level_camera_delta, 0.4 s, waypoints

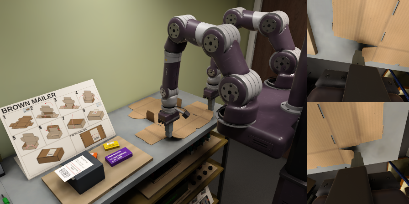R 306 639 1156, 1 100 1, 73 -1 69, 0. L 57 640 916, 0 100 -1, 72 1 69, 0. Base. Camera 682, -1 46 89, 100 3 0

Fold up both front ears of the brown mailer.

R506513506499500501500 L494513494500500499500 B500500500
